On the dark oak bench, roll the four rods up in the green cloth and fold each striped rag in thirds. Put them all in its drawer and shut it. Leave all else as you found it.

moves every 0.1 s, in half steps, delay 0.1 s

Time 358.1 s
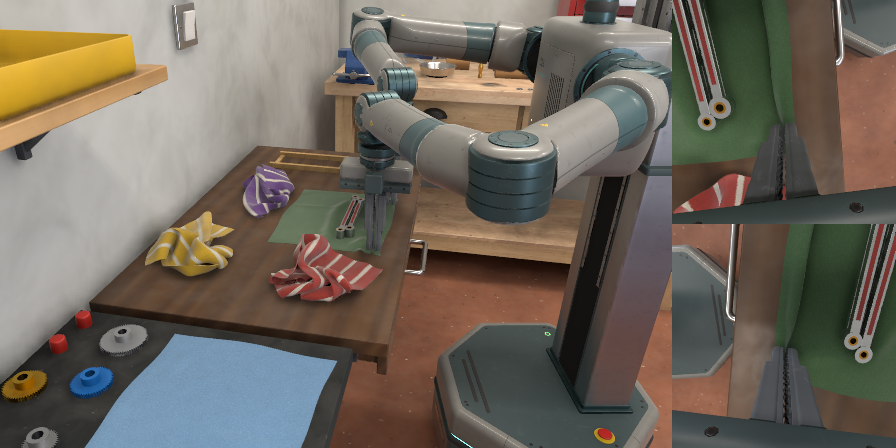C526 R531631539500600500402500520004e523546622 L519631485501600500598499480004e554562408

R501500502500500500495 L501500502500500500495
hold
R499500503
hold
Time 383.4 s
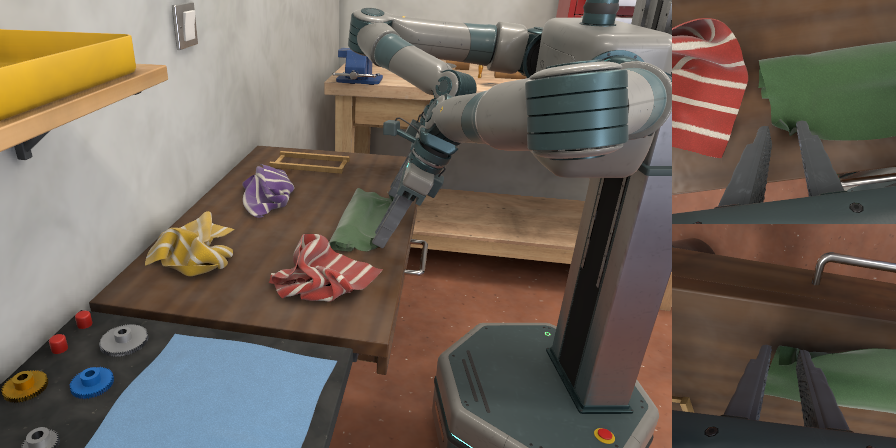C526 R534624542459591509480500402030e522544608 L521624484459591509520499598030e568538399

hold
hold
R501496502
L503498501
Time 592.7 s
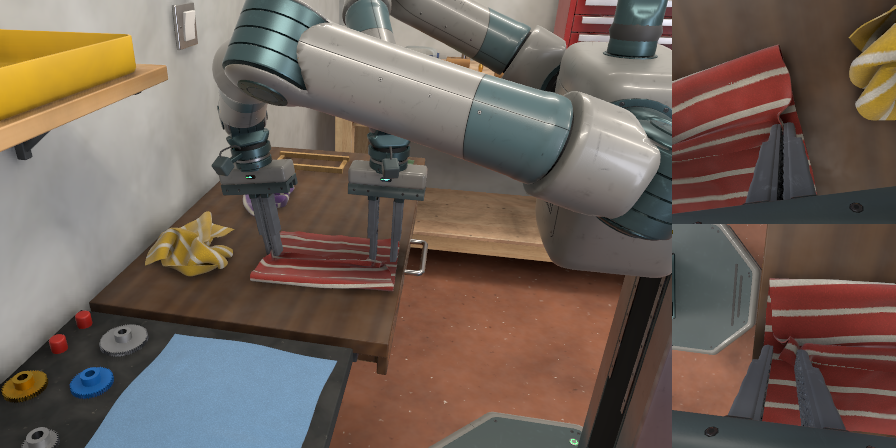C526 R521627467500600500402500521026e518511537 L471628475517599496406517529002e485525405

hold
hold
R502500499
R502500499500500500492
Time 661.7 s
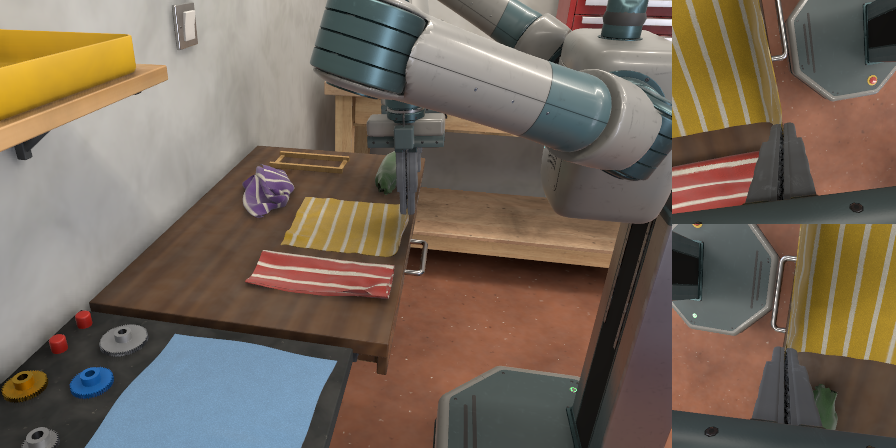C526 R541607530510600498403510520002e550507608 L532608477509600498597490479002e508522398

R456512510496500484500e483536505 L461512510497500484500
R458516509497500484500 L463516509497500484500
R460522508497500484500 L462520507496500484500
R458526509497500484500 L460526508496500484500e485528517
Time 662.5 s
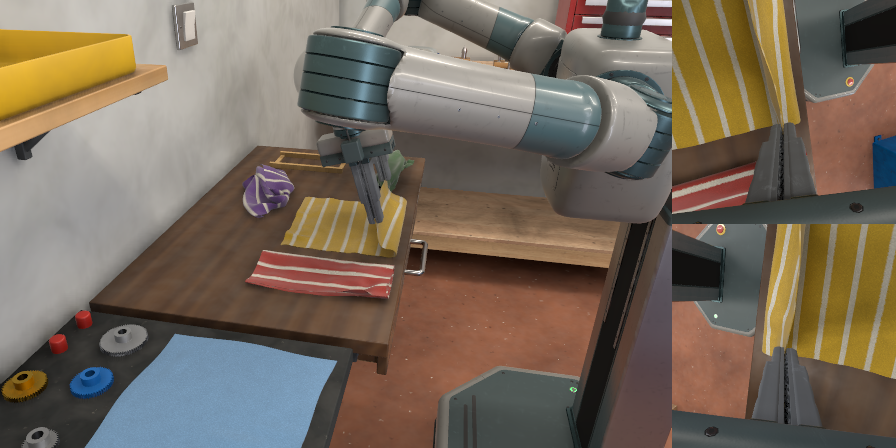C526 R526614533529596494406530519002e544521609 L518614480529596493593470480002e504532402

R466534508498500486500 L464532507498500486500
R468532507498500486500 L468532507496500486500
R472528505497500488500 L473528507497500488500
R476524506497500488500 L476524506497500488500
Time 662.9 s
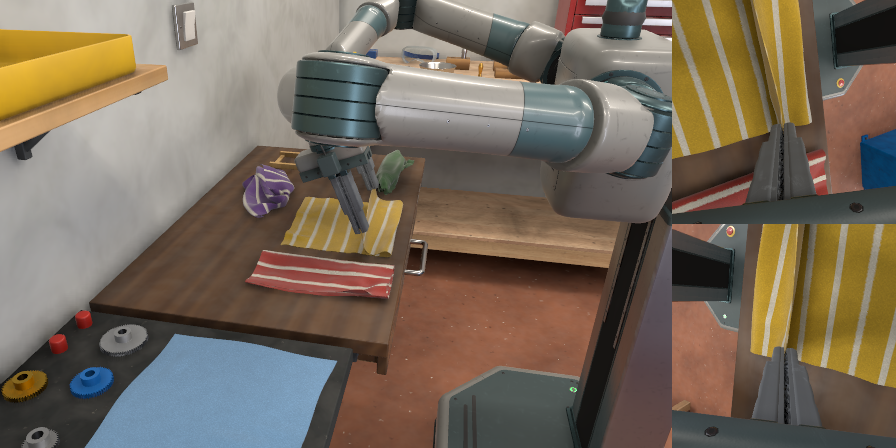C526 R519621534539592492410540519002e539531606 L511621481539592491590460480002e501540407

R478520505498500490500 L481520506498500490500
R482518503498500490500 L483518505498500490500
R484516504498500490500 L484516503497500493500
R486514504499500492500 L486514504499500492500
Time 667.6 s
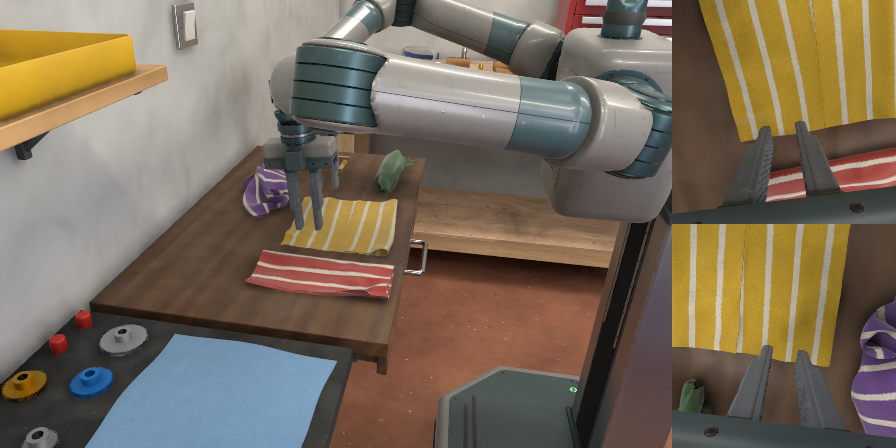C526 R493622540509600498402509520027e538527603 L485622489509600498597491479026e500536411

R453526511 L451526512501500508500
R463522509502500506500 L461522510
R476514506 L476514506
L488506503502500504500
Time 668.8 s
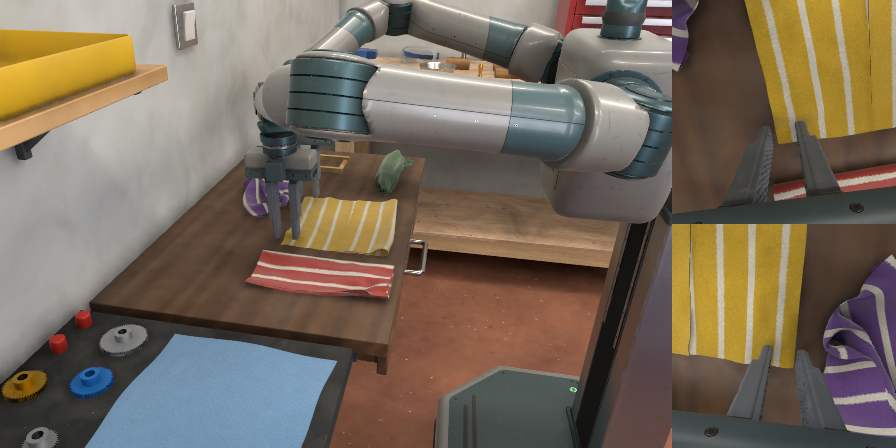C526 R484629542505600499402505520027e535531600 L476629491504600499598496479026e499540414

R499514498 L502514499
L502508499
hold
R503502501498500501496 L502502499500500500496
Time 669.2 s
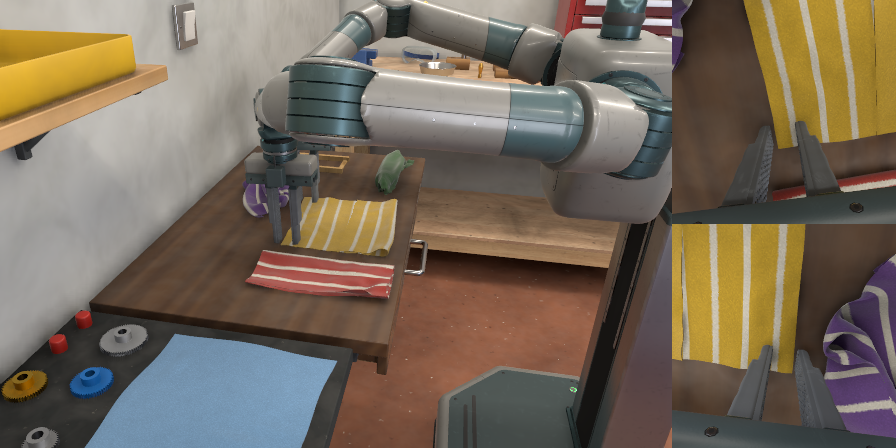C526 R483631542505600499402505520027e535532600 L476631491504600499598496479026e499541414

hold
hold
L502502499500500500497
hold
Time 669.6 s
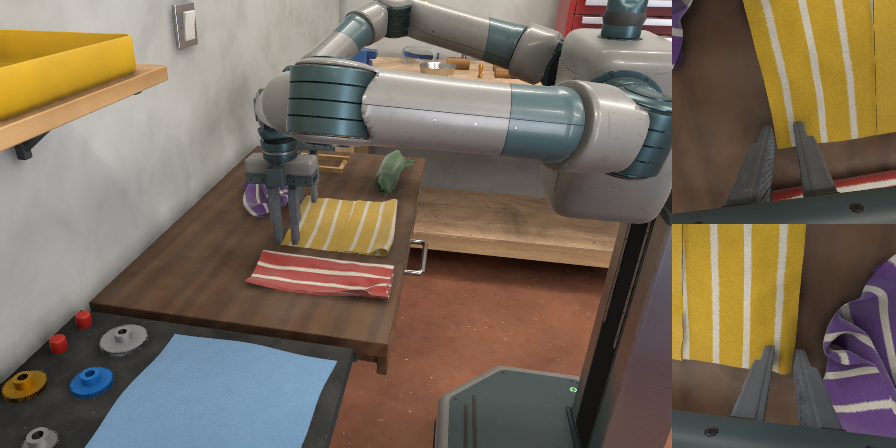C526 R483631542504600498402504520023e535532600 L476631491504600499598496479020e499541414

hold
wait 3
L502502499500500500503
hold
hold
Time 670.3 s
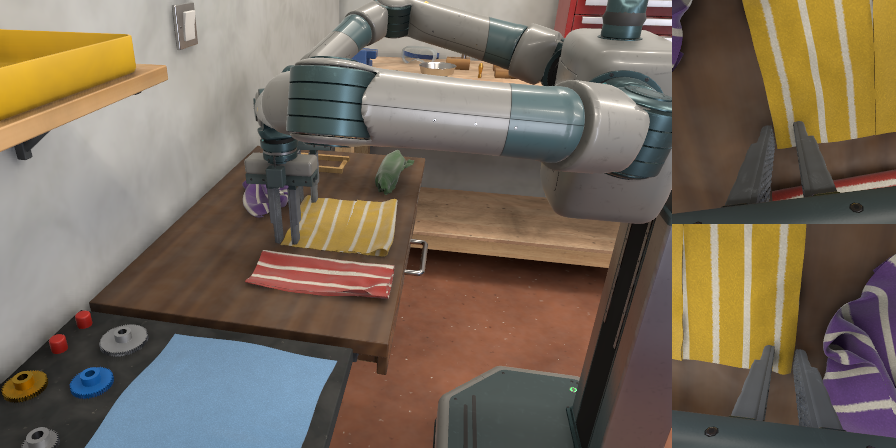C526 R483631542504600498402504520023e535532600 L476631491504600499598496479022e499541414

hold
L502502499500500500497
hold
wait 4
L502502499498500501503
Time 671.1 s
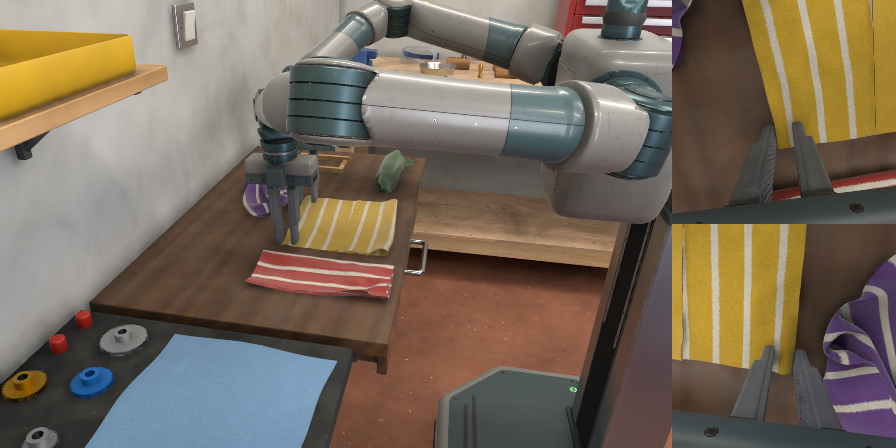C526 R483631542504600498402504520023e535532600 L476631491505600499598495479020e499541414

hold
hold
L500502500
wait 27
R503500501502500499495 L500502500500500500495
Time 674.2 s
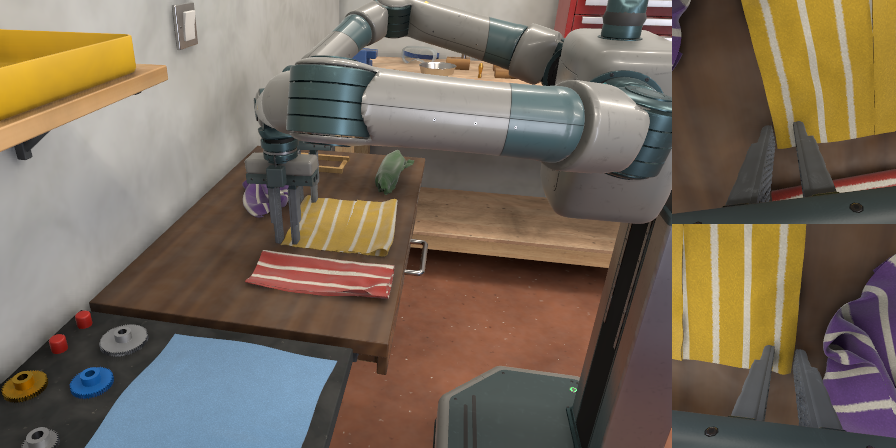C526 R483631542504600498402504520023e535532600 L476631491504600498598495479022e499541414

hold
R504500500500500500496 L502502499500500500496
R506500500 L506502500
R508500499500500500496 L508502499501500502496
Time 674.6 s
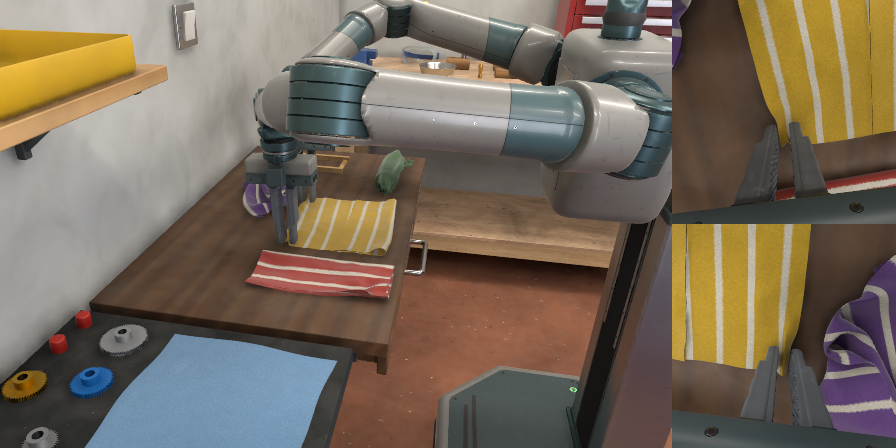C526 R483631542504600499402505520014e535532600 L476631491505600498598495479014e499541414

R510500498 L510502498
R510502498500502500497 L512502497500500500497
R512502497 L512502497
R510502498500500500495 L510502498500500500495
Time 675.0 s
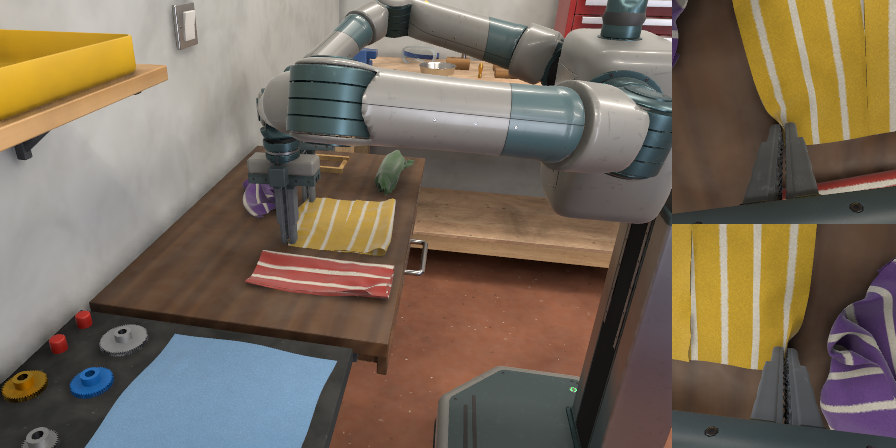C526 R484631541504600499402505520003e535532600 L477631491504600499598496479004e499541414

R510502498 L510502498
R508502499
R506502500500500500500
hold
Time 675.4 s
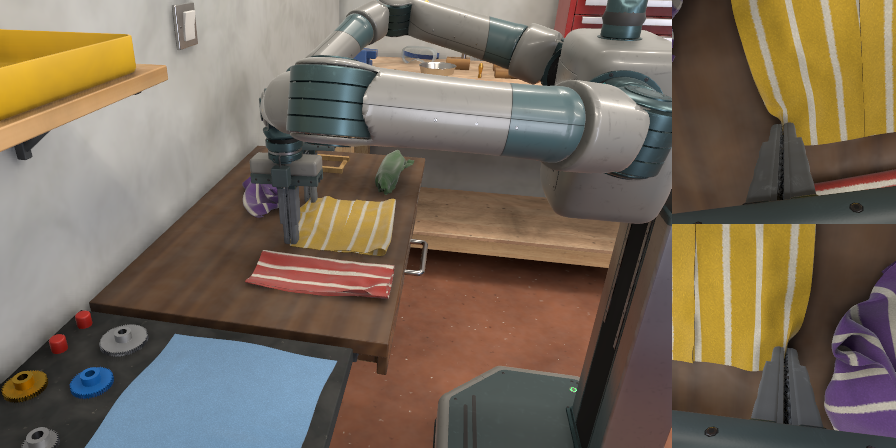C526 R485631541504600499402504520003e536531601 L478631491504600499598496479002e499541413

L504502498
R504500500
R504498500501500502500 L506500498
R506494500 L506496498501500502500
R506488500500500504500 L507490497502500504500
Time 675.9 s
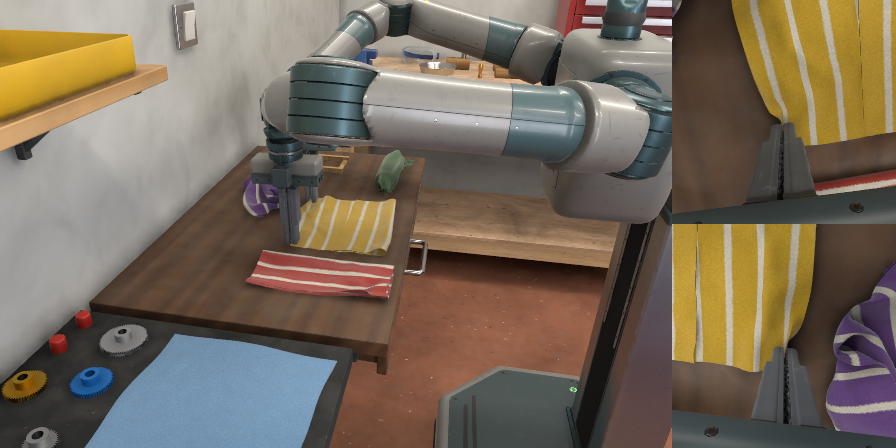C526 R486631541504600499402504521003e536531601 L478631491504600499598496479002e499541413

R508484499500500506500 L507484497500500506500
R508482499500500506500 L508482499
R508484499 L508484499500500504500
R504488500502500504500 L504488500502500504500
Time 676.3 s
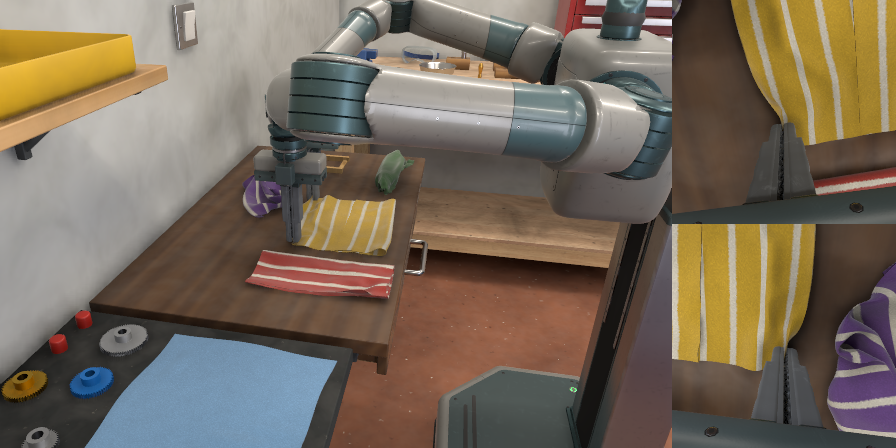C526 R487629541501600499402501521003e537529602 L479629490501600499598499478002e500539411

R502494499501500502500
L502496499
hold
hold
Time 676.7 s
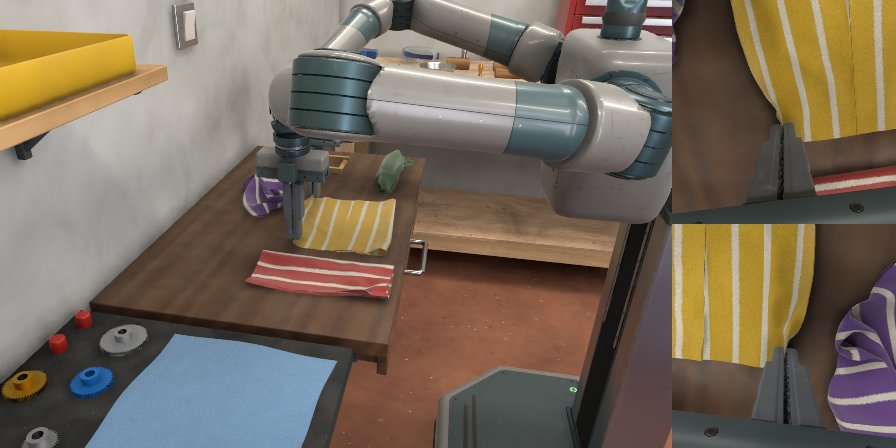C526 R487628541500600500402500521003e537528602 L479628490500600500598500478002e500538411

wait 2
R506494500 L506494500
R513488499501500502500 L512488497
R518480497 L518480497501500502500
R524474496502500504500 L522474495500500504500e505480496
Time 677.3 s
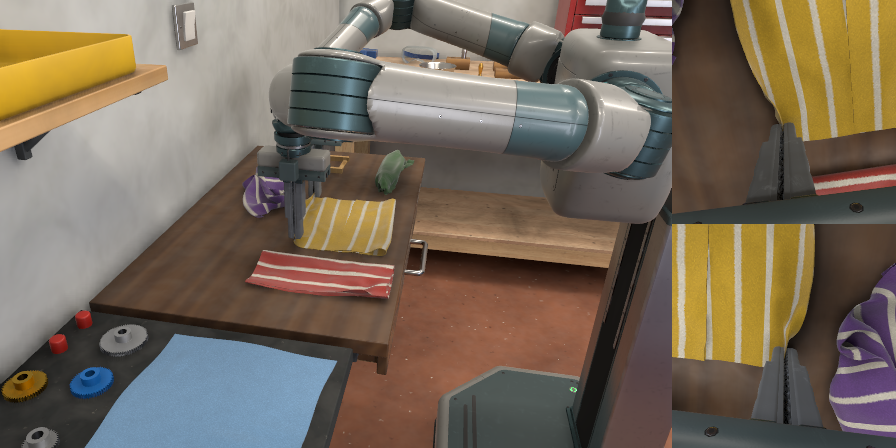C526 R488626541499600500402499521003e538527603 L481626490500600500598500479002e500537410

R526468495 L526468495e506476493
R530464494500500504500 L530466494500498504500e507476491
R534464492500500504500 L534464492502500504500e509474490
R536462492500500504500 L536464492502500504500e510476483
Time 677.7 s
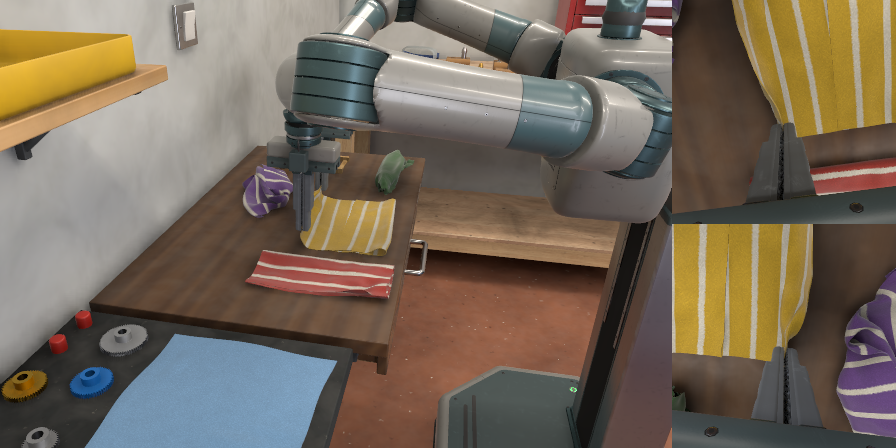C526 R493621540497600500402497521003e541522604 L485621489497600500598503479002e502533408

R538464493502500506500 L536464493502500504500
R538464493502500506500 L538464493500500506500
R540468492502500506500 L540468492500500506500
R540472492500500506500e517470504 L540472492500500506500
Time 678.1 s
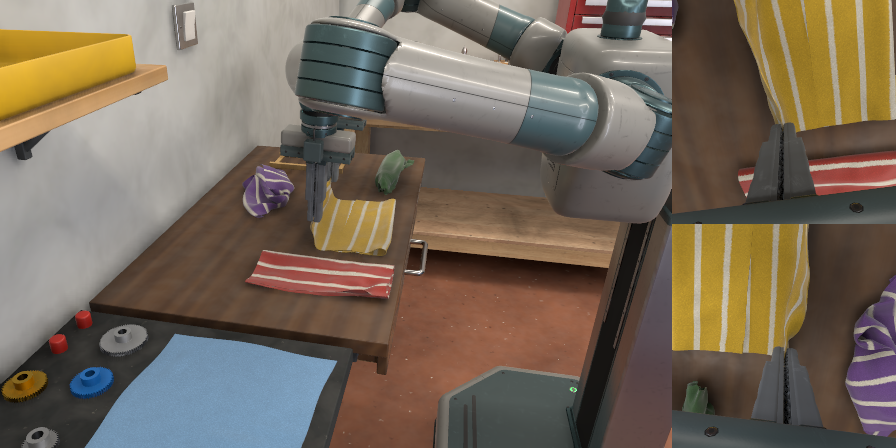C526 R498616539494600501402494521003e543518605 L490616488494600501598506479002e503529406

R540478492500500506500 L540478492502500506500
R540486492500500506500 L540484492503500507500
R542490491501500508500 L540490492501500508500
R543496493502500510500 L542496491502500510500
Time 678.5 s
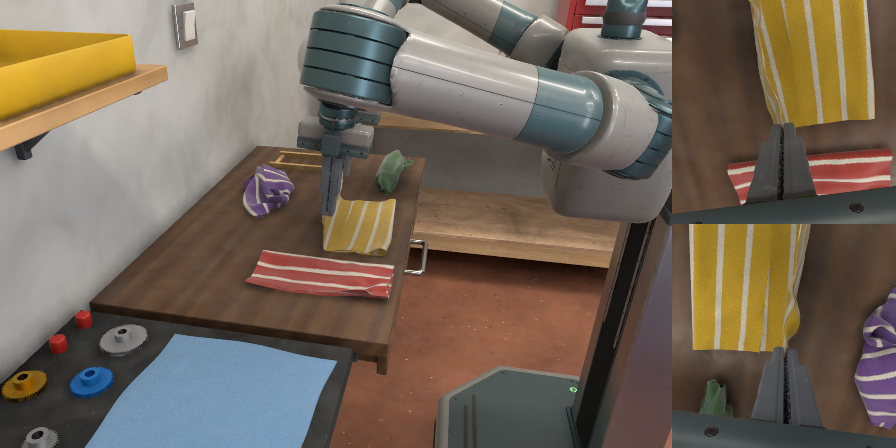C526 R505613537490599502403489521003e546512606 L497613486489599502597511479002e505526402

R543500493503500512500 L542500491502500510500
R542504491502500510500 L542504491502500510500
R542510491502500510500 L542510491501500508500
R542516491502500510500 L540516492501500508500e500498504
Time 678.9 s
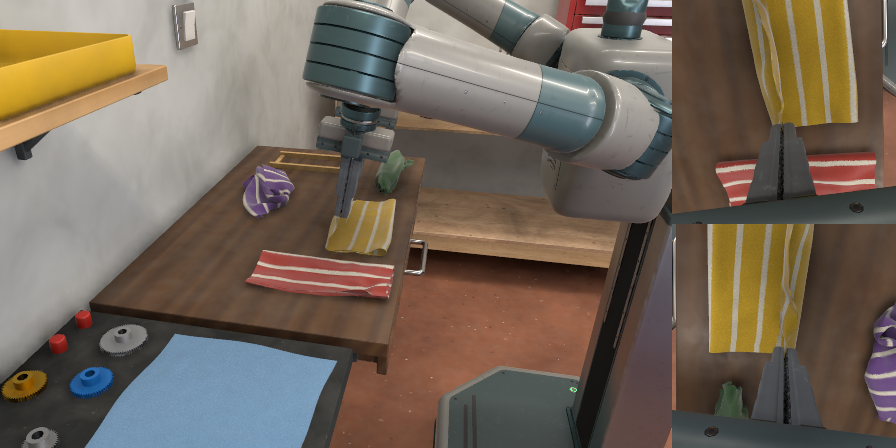C526 R511613536484599503403484520003e548510606 L503613485484599503596516479002e506525402

R543520493502500510500e495496487 L540522492501500508500
R543524493502500510500 L541524494501500508500
R541526494502500510500 L541526494501500508500
R540530492502500510500 L541530494503500507500
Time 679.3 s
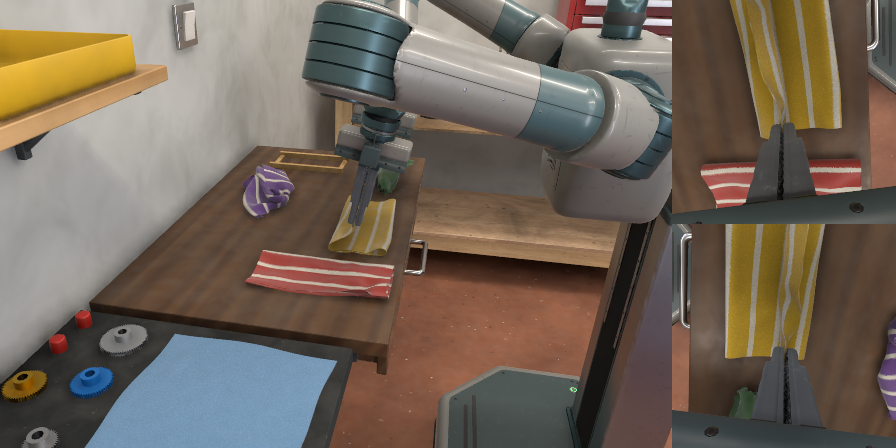C526 R519617535477597504405477520003e547509604 L510618484479598504595521479002e505525403

R537532495502500510500 L536530493503500507500
R536530493501500508500 L534530494502500506500
R533528495503500507500 L530528494500500506500
R528526495502500506500 L528524495
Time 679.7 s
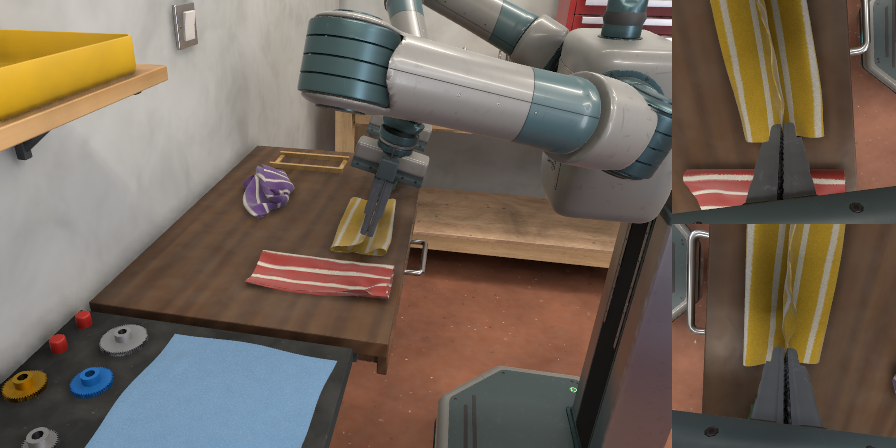C526 R524622534473596505406473520003e544511602 L515622483476597505595525480002e504528405

R524522496500500506500e483518485 L524520496500500504500
R520516496 L521516498502500504500
R514508498 L513510499
R508502499501500502500
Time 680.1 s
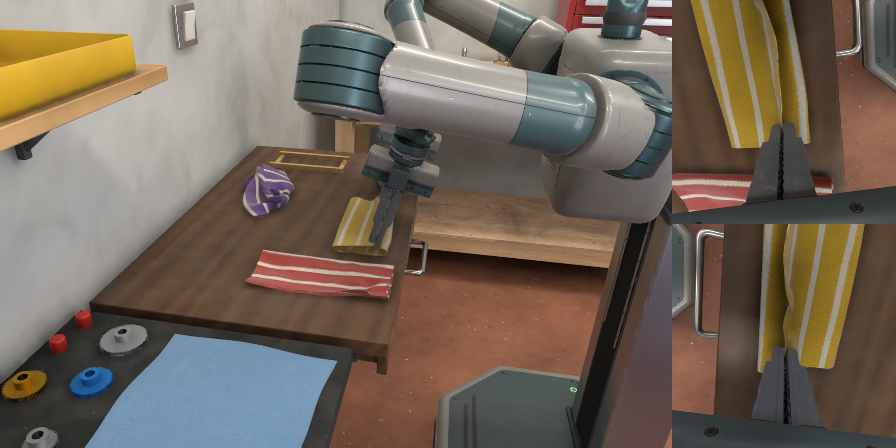C526 R527626533470595506407470520003e541514599 L519626482473596506594527480002e502531408

R504500500
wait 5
L503498501
hold
hold
R506500500499500498500 L506500500499500498500
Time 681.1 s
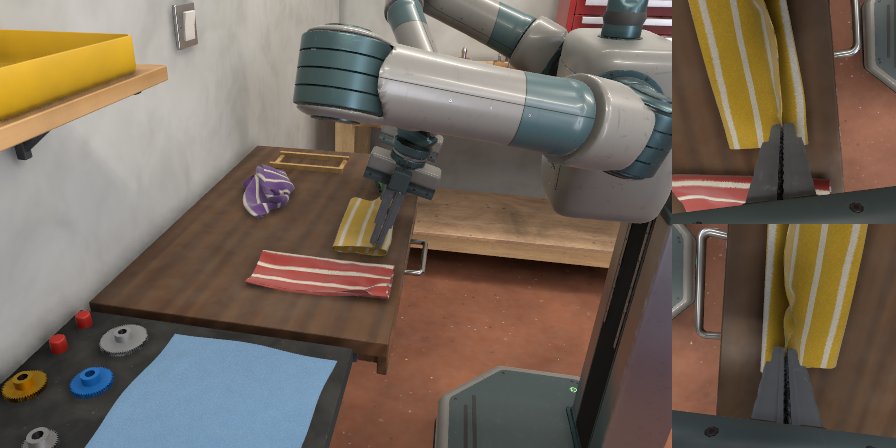C526 R528626533470595506407469520003e541515599 L519626482473596506594527480002e502532408

R510500498498500496510 L510500498498500496510
R514502496499500492505 L513502499498500494506
R514500496498500490500 L514500498499500492506
R516500497497500488500 L516500497498500490500
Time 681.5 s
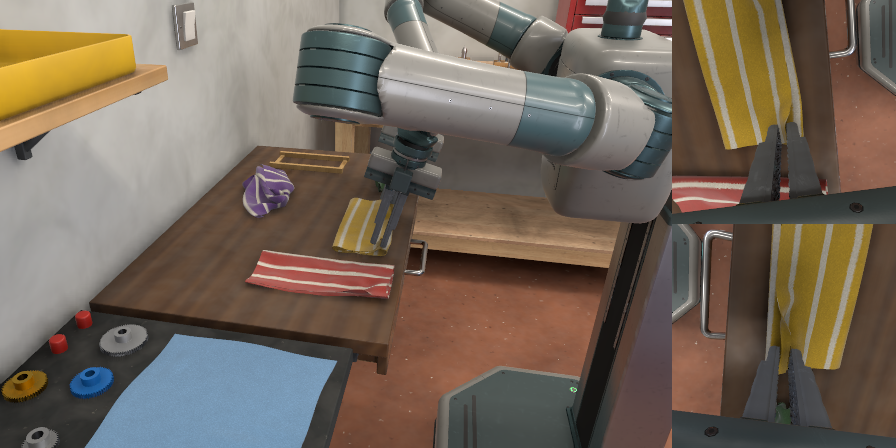C526 R529626533473596505406473520005e541515599 L521627482476597505595524479006e502532408

R516500497497500484510 L518500497497500488509
R518502497497500482500 L518500497496500486500
R516500497497500482508e506498510 L518500497497500484514
R518500497495500483500e506500510 L516500497497500484500
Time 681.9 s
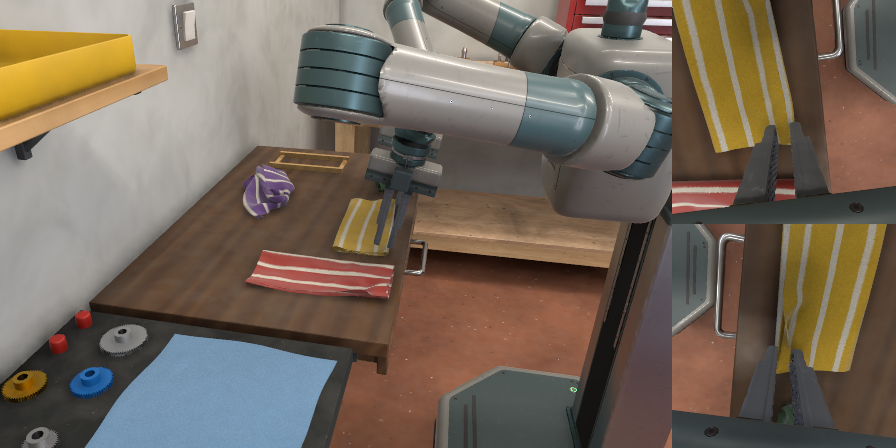C526 R532627532483598504404482520020e542515601 L523627481483599503596517479020e502532407

R516498496496500484500 L516498497496500486500
R514490496496500486500 L516492497497500488500
R514482496497500488500 L514482498498500490500
R512470497498500490500 L512470497498500490500
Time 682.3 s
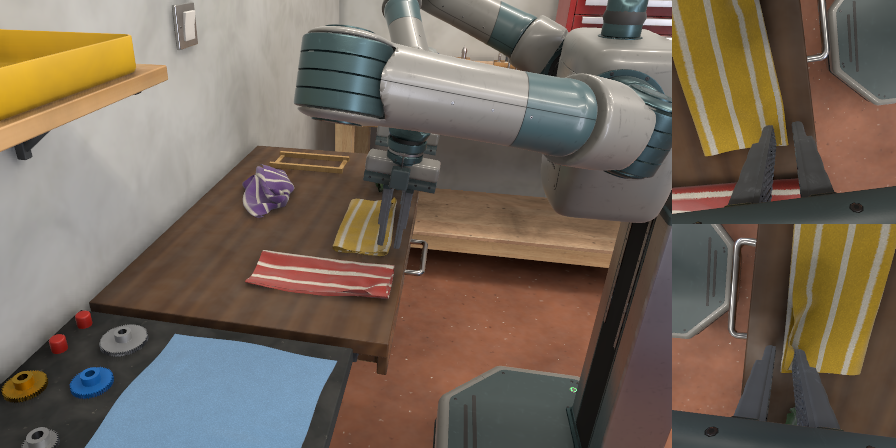C526 R534626532491600502403491521020e543514602 L526626481491600502597509479020e503531405

R508458499499500492500 L508458499499500492500
R498444501499500492500 L498442501499500492500
R488432503498500490506 L486430504498500490506
R478426505498500490500e533470521 L478426505498500490500e519456483
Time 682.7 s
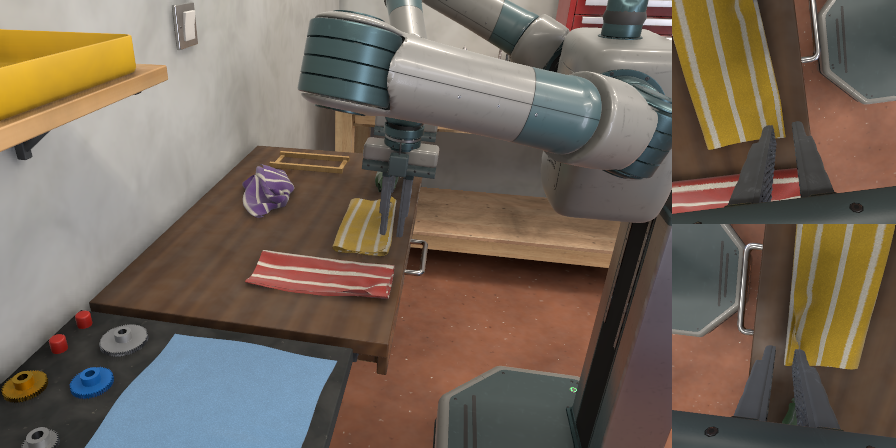C526 R534619532495600501402495521020e545511604 L526619481495600501598505479020e504528404

R474430506499500492500e527476519 L474430506499500492500
R482450503498500494500e520482511 L481450506
R493472503e509494507 L491472504499500498500
L498490501
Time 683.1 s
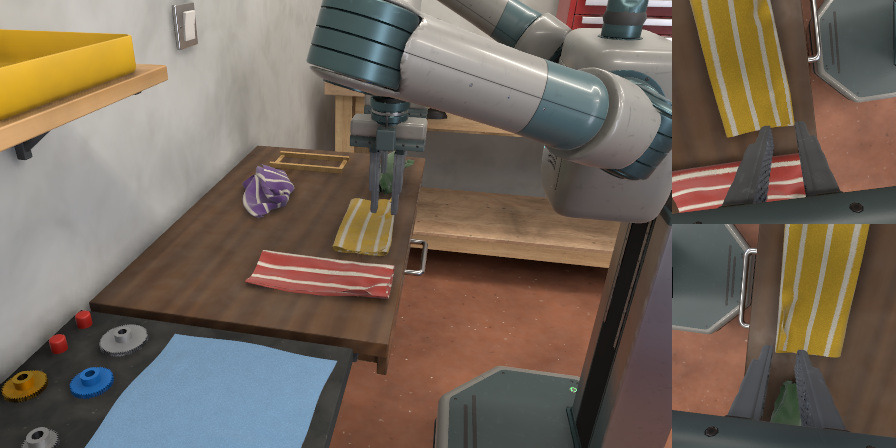C526 R530609532500600499402500521026e551506607 L522609482500600500598500479026e508521401

R500496500
hold
hold
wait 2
B501496500
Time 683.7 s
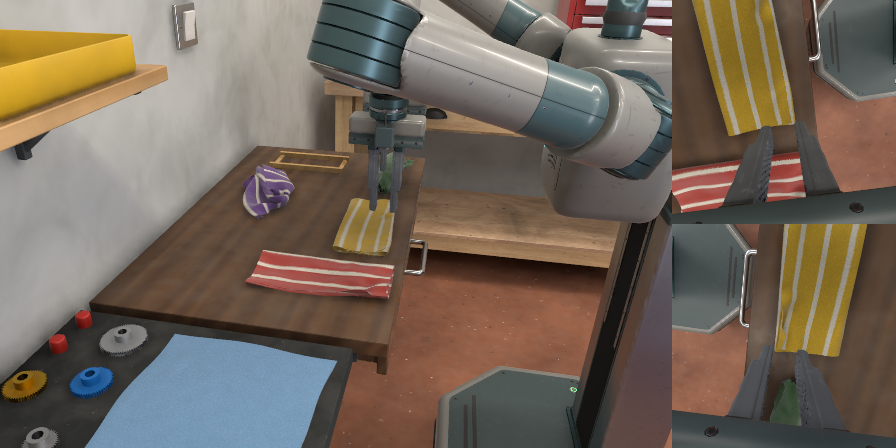C526 R530608532500600499402500521026e551506607 L522608482500600500598500479026e508520401

B504486500
B508472501
B512460501
B515451500
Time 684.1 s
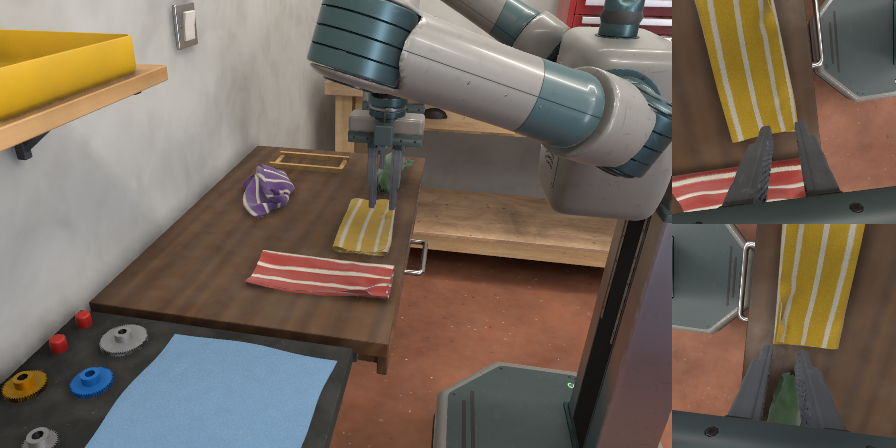C526 R530608540500600500402500521026e550506619 L521609489500600501598500479026e507520413

B517446500
R502498499 B517446501
B515452501
B512461500
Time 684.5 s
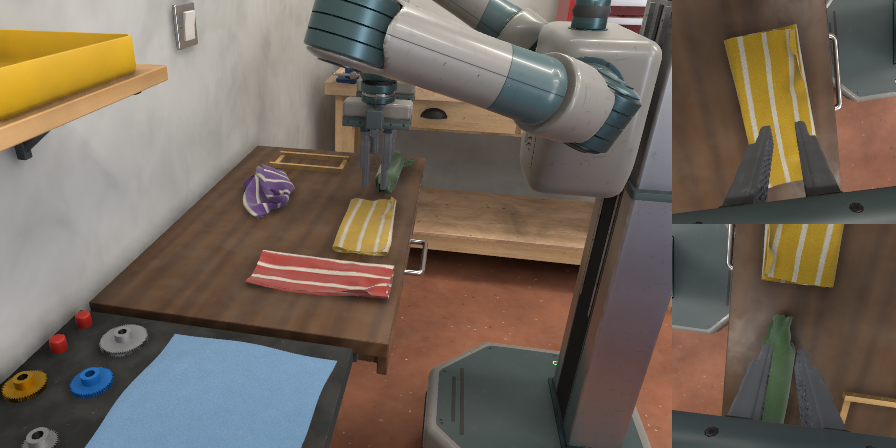C526 R527608566500600499402500520026e547506642 L519609515500600500598500479026e505520436

B508473500
B503488500
hold
hold
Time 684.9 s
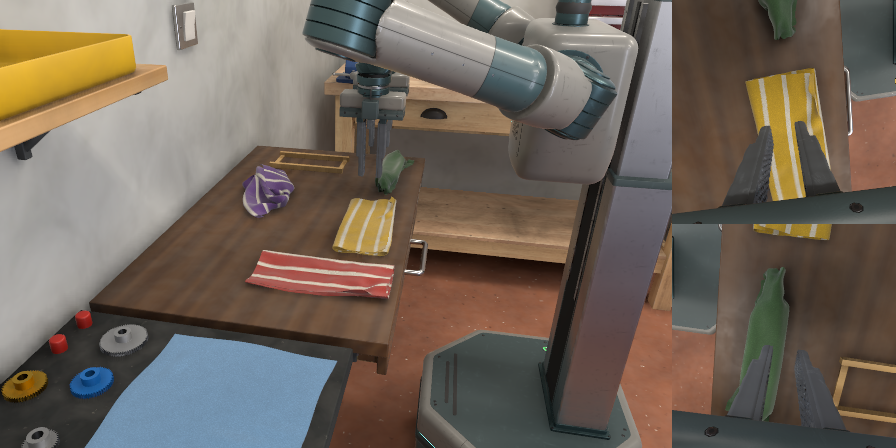C526 R526608576500600499402500521026e547506650 L518608525500600499598500479026e504520443

hold
hold
hold
hold
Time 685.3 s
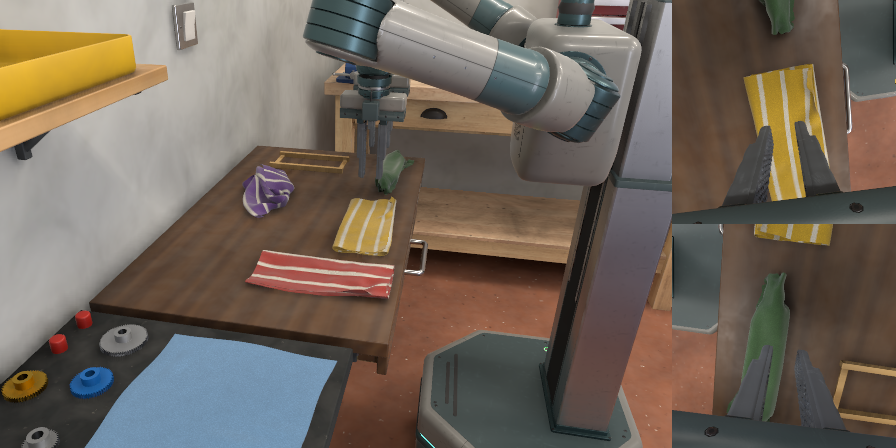C526 R526608574500600500402500520026e547506649 L518609524500600500598500479026e504520443

hold
hold
hold
hold
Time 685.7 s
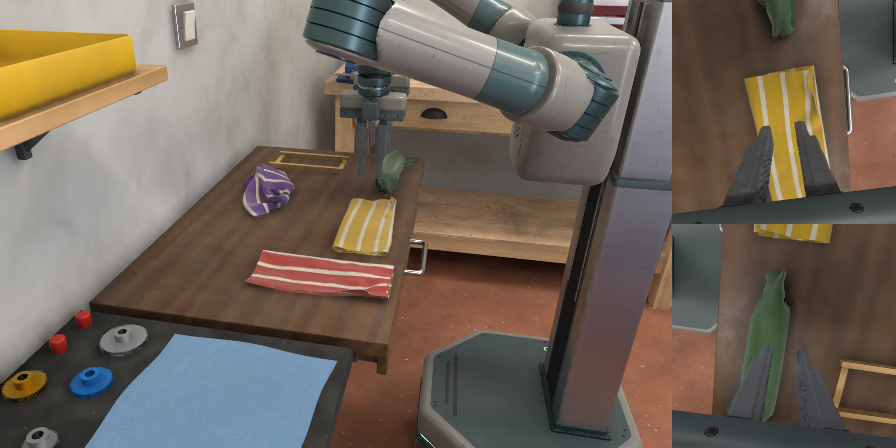C526 R526608575500600499402500520026e547506650 L518608524500600500598500479026e504520443

R503498512498500501500 L490496508499506503500
R502498525 L478492516499512503500
R503500542496500502500 L466488527498520505500
R502500556494500502500 L456486536498526505500
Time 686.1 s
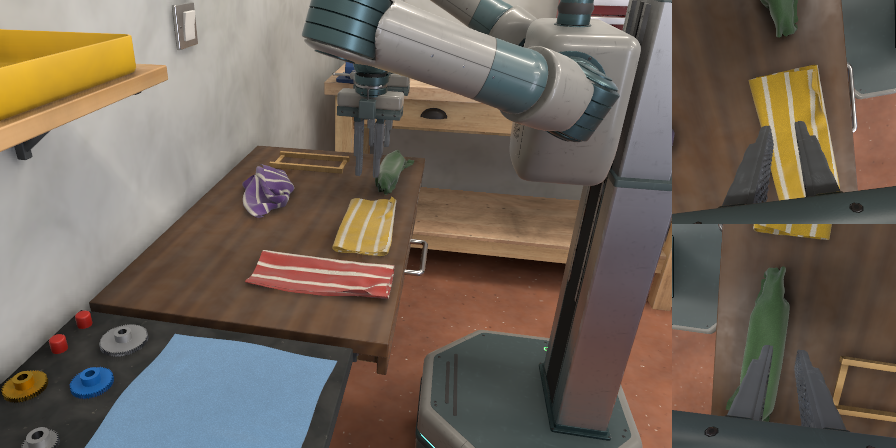C526 R526608577500600499402500520026e548506652 L516608525499600500597501475026e504520444

R502500566494500500500 L444484543497530508500
R503500575492500501500e559526579 L435482547498534510500
R503500579492500501500 L430482551496538510500
R502498582492500501500 L427482553494540511500
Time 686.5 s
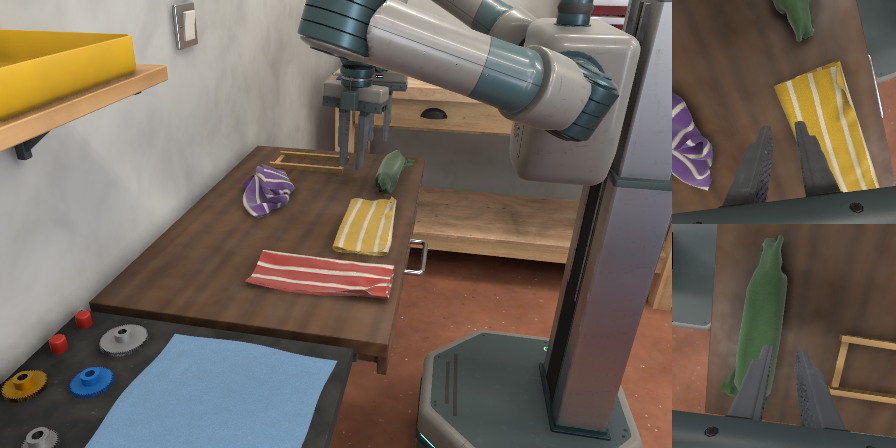C526 R526609590499600494402500520026e559511667 L505605533494600498590505456026e501520452

R502498582493500503500 L426482555494540511500e490496563
R501500580494500502500 L424484558491540510500
R502500573494500502500 L428488556491540510500
R501498565 L433492557491538510500
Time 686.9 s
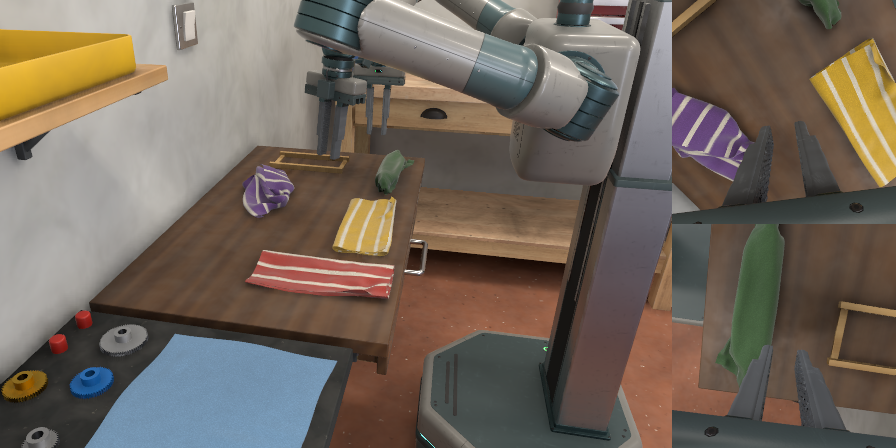C526 R526609603498599489402500520026e571517679 L492603543488599495577506436026e500520463

R502498556496502500500e551522539 L437496557489536509500
R501498549496504500500 L440498558487536510500
R502498545496506500500 L439502561482536510500
R502498545496508500500 L438506565480538509500e498508605
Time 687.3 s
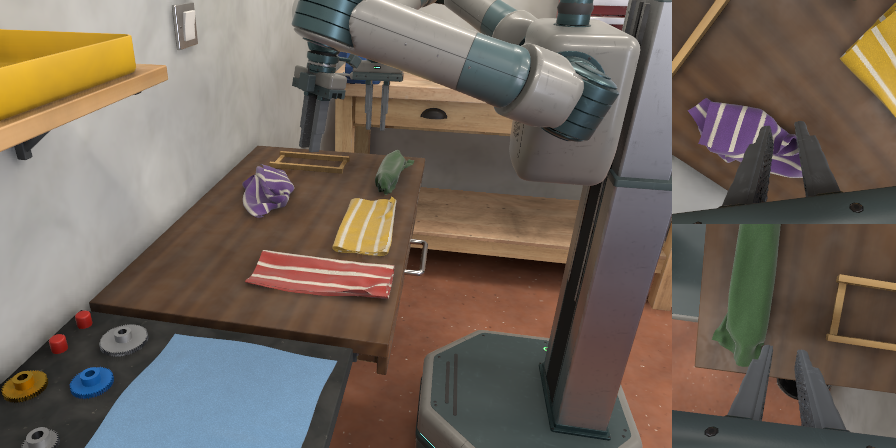C526 R526609612498599486402501522026e580521685 L481603553483598491561504421026e498521475

R503498542497510499500 L438510569476538510500
R503498542497512499500 L441510570473538509500
R503498538497514499500 L443512570473536507500
R501498534497514499500 L445512566473534507500
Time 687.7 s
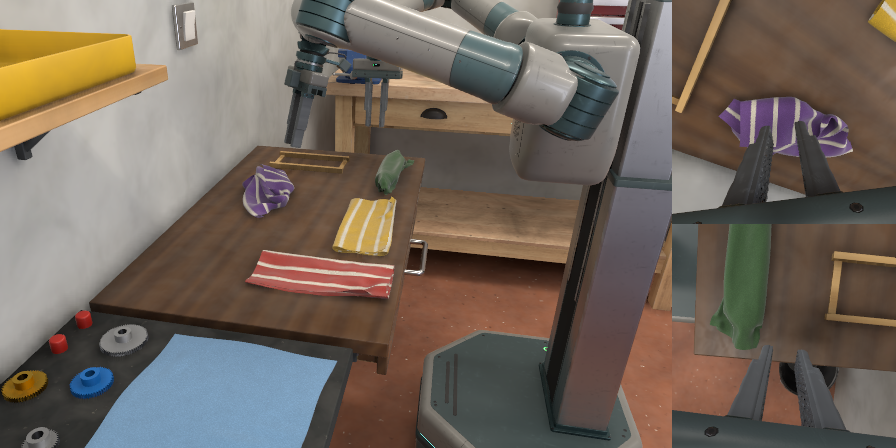C526 R526609620497599484404502528026e586524689 L471605565476595481543493410026e499523495

R502498530497514499500 L450510562474532506500
R501498528497512499500 L456510555476528506500
R501498523499510498500 L463508546478524505500
R501498519500508500500 L470506537482518503500
